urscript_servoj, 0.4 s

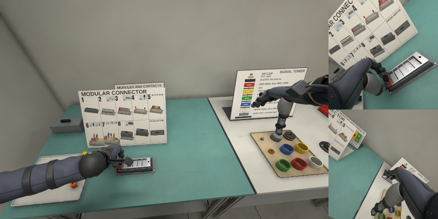R joints 19 123 -17 132 93 -43 42, 408 -364 337, 0 0 -100, 100 0 0, 96, tips 15 -12 123, 21 106 124, 4 106 125, -13 107 122, -28 104 102. L joints 54 52 -87 124 20 -71 80, 448 162 58, 0 -1 -100, -100 7 0, 19, tips 15 -30 124, 24 -63 125, 7 -64 125, -10 -40 66, -21 -39 59. Torso joints 738. Base. Head -6 43. Camera 132 -8 655, 73 -7 -68, -10 -99 0
servoj([0.3377, 2.1507, -0.2911, 2.3123, 1.6208, -0.7434, 0.7257]) # right
rq_move(0) # right
set_thumb([0.015, -0.012, 0.123]) # right
set_index([0.021, 0.106, 0.124]) # right
set_middle([0.004, 0.106, 0.125]) # right
set_ring([-0.013, 0.107, 0.122]) # right
set_little([-0.028, 0.104, 0.102]) # right
servoj([0.9420, 0.9131, -1.5266, 2.1715, 0.3575, -1.2397, 1.3893]) # left
rq_move(206) # left
set_thumb([0.015, -0.030, 0.124]) # left
set_index([0.024, -0.063, 0.125]) # left
set_middle([0.007, -0.064, 0.125]) # left
set_ring([-0.010, -0.040, 0.066]) # left
set_little([-0.021, -0.039, 0.059]) # left
set_torso([0.738])
set_base([0.000, 0.000, 0.0000])
set_head([-0.1020, 0.7479])

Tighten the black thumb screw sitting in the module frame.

servoj([0.3388, 2.1517, -0.2892, 2.3122, 1.6239, -0.7450, 0.7244]) # right
servoj([0.8759, 0.6281, -1.4206, 2.0515, 0.3852, -1.8974, 2.0185]) # left
rq_move(207) # left
set_ring([-0.010, -0.040, 0.065]) # left
set_base([0.000, 0.000, -0.0004])
